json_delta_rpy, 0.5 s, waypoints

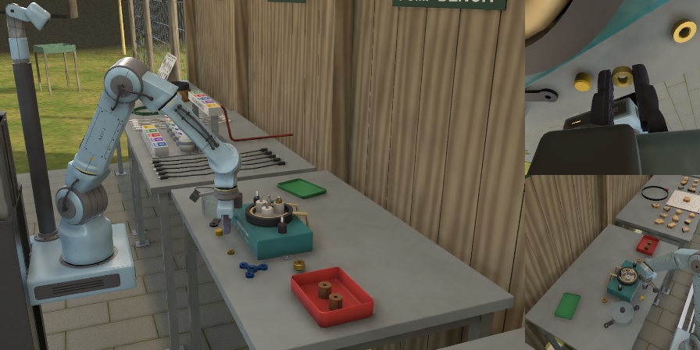R 441 -192 48, -1 0 -100, -31 -95 0, 19. Base. Camera 103 -1548 671, 30 90 -32, 95 -32 -1

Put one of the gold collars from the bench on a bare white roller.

{"arm": {"position": {"x": 76.0, "y": 17.3, "z": 88.1}, "rotation": {"roll": 0.1, "pitch": 0.1, "yaw": 0.1}, "grip": 0.15}, "base": {"forward": 0.0, "left": -0.2, "turn_left": 0.0}}
